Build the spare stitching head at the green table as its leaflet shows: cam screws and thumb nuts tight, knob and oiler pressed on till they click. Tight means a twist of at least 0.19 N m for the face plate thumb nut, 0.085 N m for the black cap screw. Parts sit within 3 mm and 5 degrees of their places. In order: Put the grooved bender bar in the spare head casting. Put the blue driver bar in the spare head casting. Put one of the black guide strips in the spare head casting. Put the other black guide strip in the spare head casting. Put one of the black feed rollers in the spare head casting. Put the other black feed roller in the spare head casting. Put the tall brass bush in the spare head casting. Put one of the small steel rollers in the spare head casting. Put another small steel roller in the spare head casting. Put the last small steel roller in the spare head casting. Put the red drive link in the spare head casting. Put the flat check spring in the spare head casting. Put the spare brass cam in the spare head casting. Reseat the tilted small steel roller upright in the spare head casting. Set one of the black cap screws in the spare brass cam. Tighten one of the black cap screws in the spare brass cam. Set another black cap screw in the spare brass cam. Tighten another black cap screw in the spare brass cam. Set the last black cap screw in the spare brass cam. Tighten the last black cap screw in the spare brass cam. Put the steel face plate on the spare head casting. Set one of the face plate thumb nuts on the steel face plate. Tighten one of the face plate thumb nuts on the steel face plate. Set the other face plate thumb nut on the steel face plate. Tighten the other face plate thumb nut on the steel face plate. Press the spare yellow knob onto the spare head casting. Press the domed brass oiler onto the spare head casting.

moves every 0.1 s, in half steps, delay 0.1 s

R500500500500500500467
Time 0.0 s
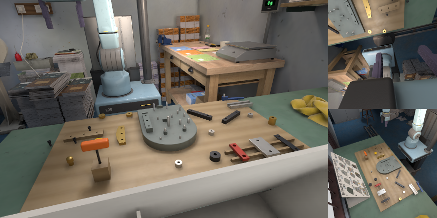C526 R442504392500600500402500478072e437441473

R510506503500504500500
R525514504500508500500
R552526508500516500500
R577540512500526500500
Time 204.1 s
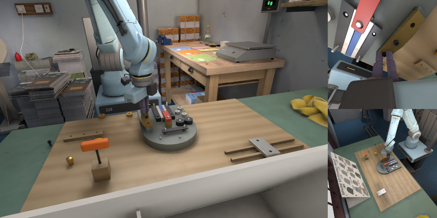C526 R483572390500600500444501417008e443458425

R502500496499614502500
R500500496500614500500
R500500496500614500500
R499500497500614500500
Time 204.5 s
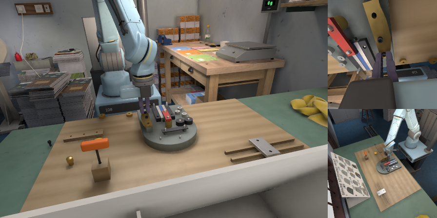C526 R483572390500600500401500488008e451457429

R497500496500614500500
R497500496502616501500
R495500497502608501500
R496500498500592500500
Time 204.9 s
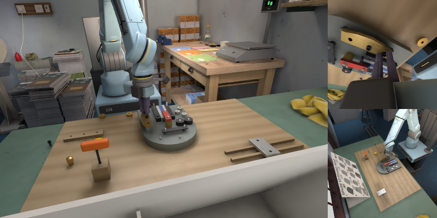C526 R483572389500600500426499567008e458456432

R497500501500566500500
R499500502500534500500
hold
hold
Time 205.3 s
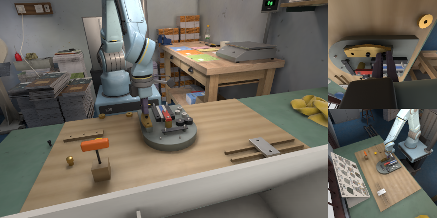C526 R482572388500600500459500591008e462456434

R498500499500524500500e498500499
R498500499500548500500
R498500499500558500500
R498500499500554500500
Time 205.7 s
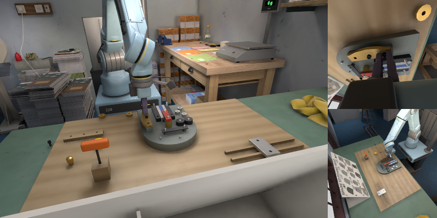C526 R482572388500600500481500598008e462456434

R498500499500532500500
R500500500500510500500
R500500500500502500500
hold
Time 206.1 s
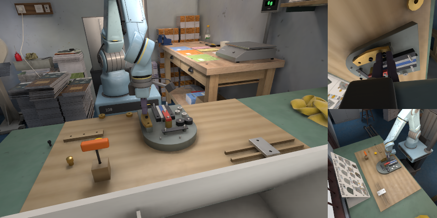C526 R482572388500600500501500600008e465457435

R500500500500500500510
R500500500500500500506
hold
hold
hold
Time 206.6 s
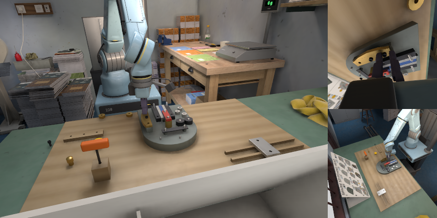C526 R482572388500600500501500600014e465457435

hold
R500490500
R495482497500494500500
R479478494500472500500
R459484488500450500500
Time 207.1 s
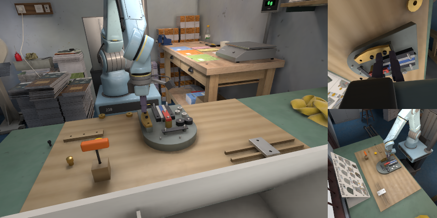C526 R481569388500600500497500600014e464456436

R439494483500428500500
R427504481500412500500
R420510480500404500500
R422510481500402500500
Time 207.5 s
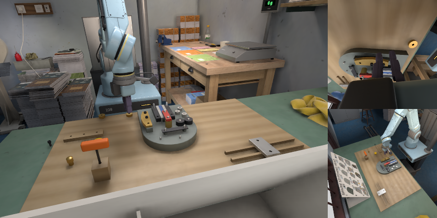C526 R467568384500600500443500582014e453454434

R423510479500402500500
R423510479500402500500
R420508480499402502500
R420508480499402502500
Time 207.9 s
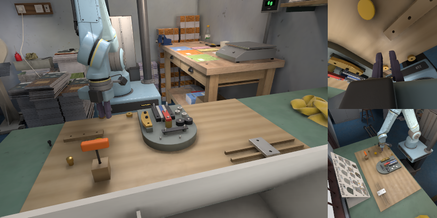C526 R450571380500600500402500522014e439455429

R421510479500404500500
R422510481500404500500
R420508480500402500500e419516493
R422508481500402500500
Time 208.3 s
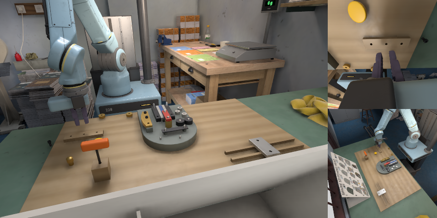C526 R433573376500600500413500451014e424458426

R422510481500406500500
R425510480498408499500
R428510482498410499500
R432512484499416502500
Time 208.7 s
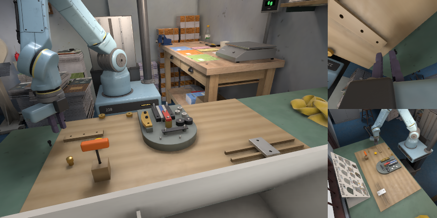C526 R417575371501600500467500406014e407463425

R453514487499440502500
R477514493500468500500
R490510497500488500500
R496504500500498500500
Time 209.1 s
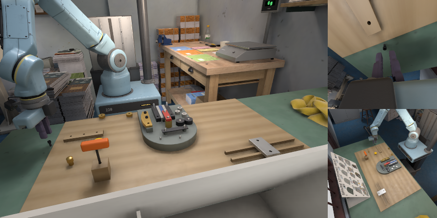C526 R408577369500600500505500400014e397468425

hold
hold
R504510502
R504520502
R502524501
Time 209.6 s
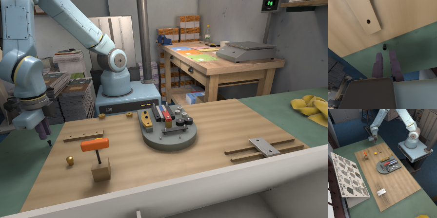C526 R408578369500600500505500400014e397468424

R500522500
R501518498
R501512498
R499506497
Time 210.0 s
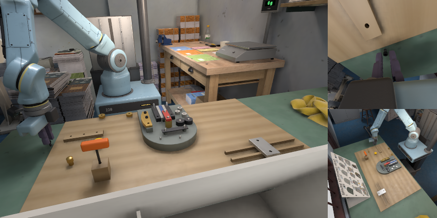C526 R408583369500600500505500400014e396471421

R499502497
hold
hold
hold
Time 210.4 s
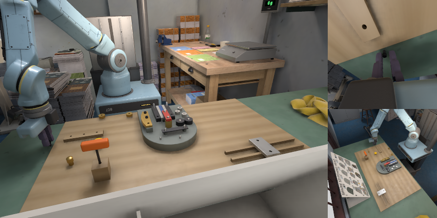C526 R408584369500600500505500400014e396471421

R500500500500500500485
hold
hold
hold
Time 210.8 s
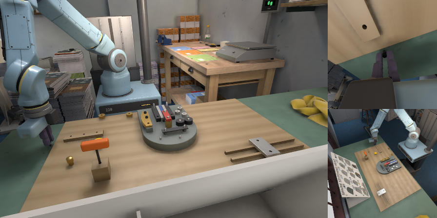C526 R408584369500600500505500400009e396471421

hold
hold
R500494500
R500486500
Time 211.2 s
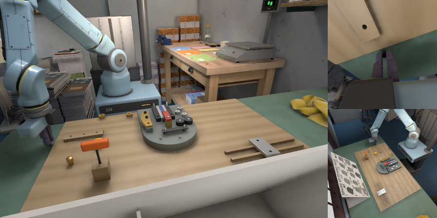C526 R408584369500600500505500400008e396471421

R511472501500492500500
R529460501500480500500
R557458502500464500500
R586468503500446500500
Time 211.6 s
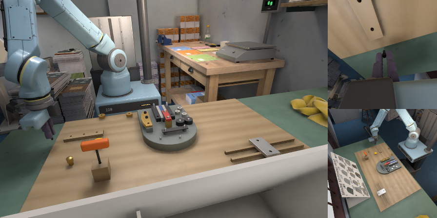C526 R412577369500600500515500401008e398468423

R606476504500432500500
R612480504500428500500
R612482504500428500500e529502483
R614482505501426498500
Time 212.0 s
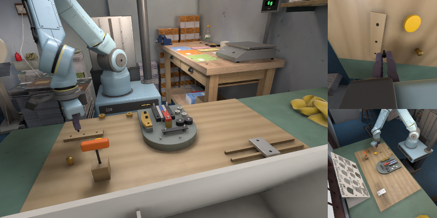C526 R435572370500600500562500421008e405465423

R611484506501428498500
R612482504500428500500
R612482504500428500500
R612482504500428500500
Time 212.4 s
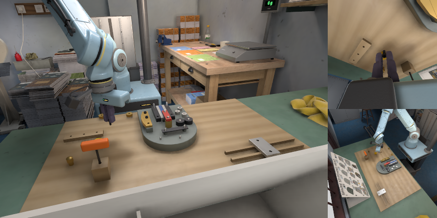C526 R459568371500600500594500465008e413467418

R607486504500430500500
R598494504500436500500
R572502503500454500500
R539508502501474498500
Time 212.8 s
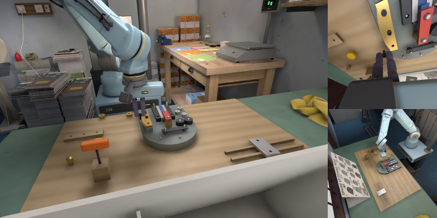C526 R482566372499600500599501515008e423470411

R513510500501490498500
hold
hold
hold
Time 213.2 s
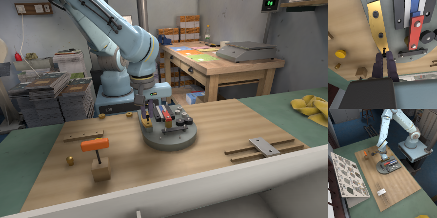C526 R485567372500600500598500522008e426473408

R500504500
R503510499
R503512499
R500512500
R499514502
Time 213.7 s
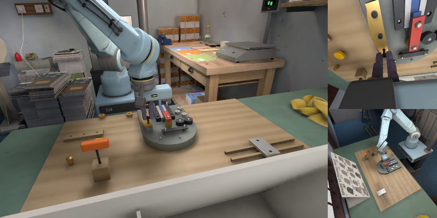C526 R485569372500600500598500522008e426474407

R500516500
R500512500
hold
hold
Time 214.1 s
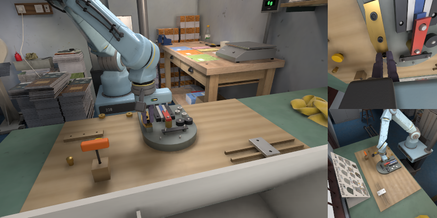C526 R485571372500600500598500522008e427475406

R500502500500528500500
R501502503500560500500
R501502503499586502500e533476519
R501502503499600502500
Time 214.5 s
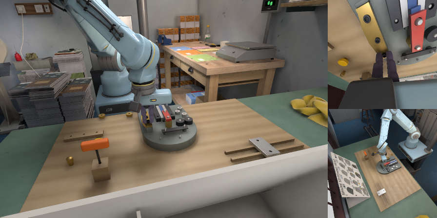C526 R485571372500600501600500500008e428474407

R503502504500606500500
R504502502500608500500
R504502502500608500500
R504502502500608500500
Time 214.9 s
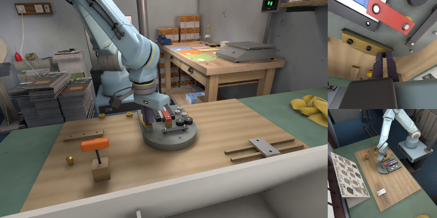C526 R485571373500600500571500430008e435469411

R504502500501610503500
R503502499501612503500
R504502497500614500500
R504502497500614500500
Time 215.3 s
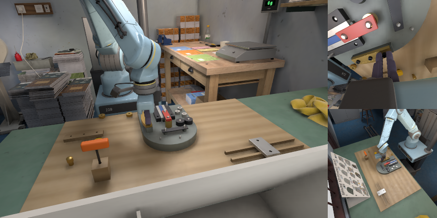C526 R486572373500600501496501400008e443466415

R502502496499612502500
R502502496501614503500
R502502496502614501500
R500502496500614500500
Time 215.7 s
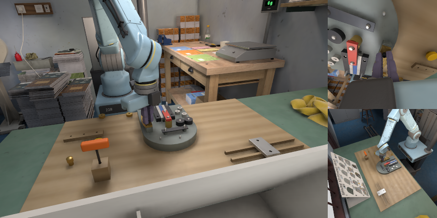C526 R487572373500600500421500438008e451464419

R500502496500614500500
R497502496502614501500
R497502496502614501500
R496502498502614501500
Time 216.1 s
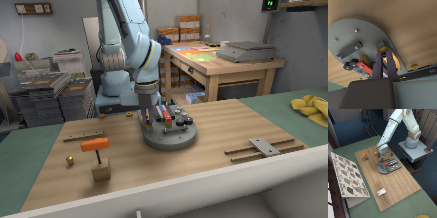C526 R487572372500600500402500520008e459463422

R496502498502612501500e530502513
R496502498502612501500
R496502500502614501500
R496502500500614500500
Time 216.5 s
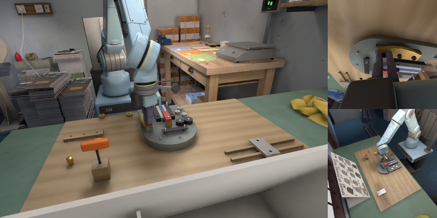C526 R487572371500600500452500588008e466463425

R495502502500614500500
R496502503502612501500
R496502503502598501500
R498502504500582500500e524506510
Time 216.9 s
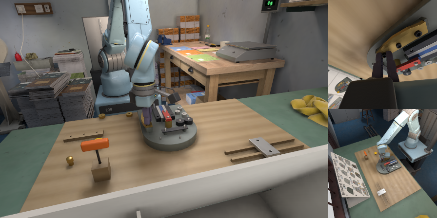C526 R486572371500600501535499594008e474464429

R499502502500550500500
hold
hold
R500502500500500500510
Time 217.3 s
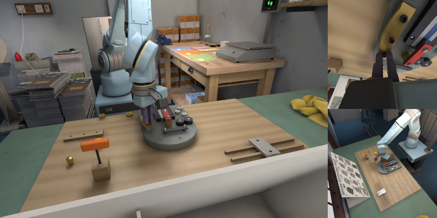C526 R485572372500600501569499572008e478465430

R500502500500500500506
hold
R502500501
hold
